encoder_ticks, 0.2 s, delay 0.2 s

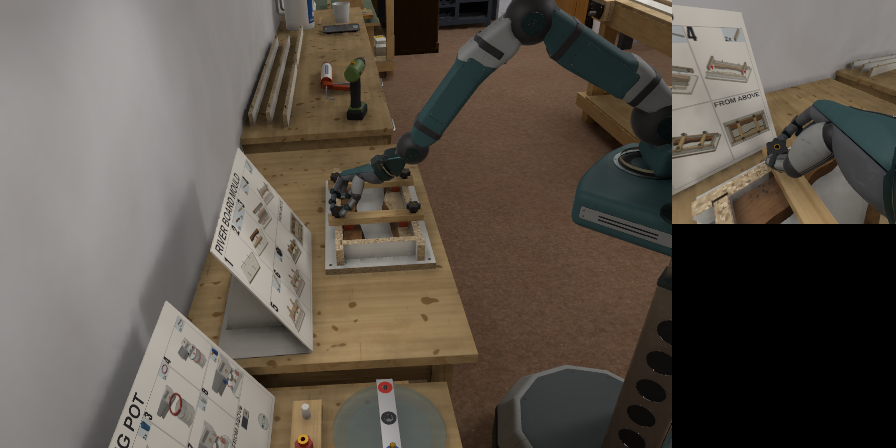R joints -32 49 99 -19 52, 613 392 60, 8 61 -79, 99 -12 0, 13, tips 18 28 124, 18 65 125, 6 45 63. Torso joints 714. Base. Camera -182 1160 732, 61 -58 -54, -72 -69 -7
1681,2600,3175,1835,2641,13,18,28,124,18,65,125,6,45,63,714,0,0,2048

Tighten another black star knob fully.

1679,2599,3174,1836,2643,18,18,22,124,15,70,125,6,44,63,714,0,0,2048
